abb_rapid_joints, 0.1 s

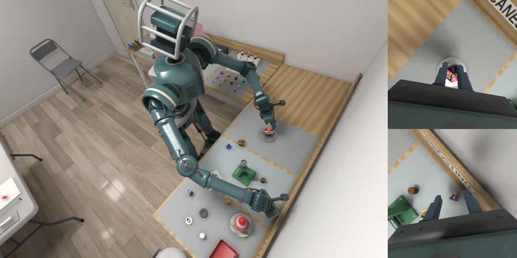R joints 65 39 -68 45 -87 61 -51, 646 -338 82, 32 33 -89, 74 -67 2, 52. L joints 56 24 -68 94 -146 92 76, 539 107 107, 42 13 -90, 28 -96 -1, 23. Torso joints 447. Base. Camera 556 -643 1024, -38 47 -79, 88 46 -15
T_ROB_R: MoveAbsJ [65.2,38.5,-67.9,44.6,-87.1,61.2,-51.3], vmax, fine, tool0;
T_ROB_R: g_MoveTo 52.1;
T_ROB_L: MoveAbsJ [56.1,23.7,-68.5,93.6,-145.9,91.8,76.0], vmax, fine, tool0;
T_ROB_L: g_MoveTo 23.1;
Set_torso [446.7];
Set_base [0.0,0.0,0.0];

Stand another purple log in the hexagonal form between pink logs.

T_ROB_L: MoveAbsJ [55.9,23.7,-68.4,93.3,-146.2,91.9,76.7], vmax, fine, tool0;
T_ROB_L: g_MoveTo 18.3;
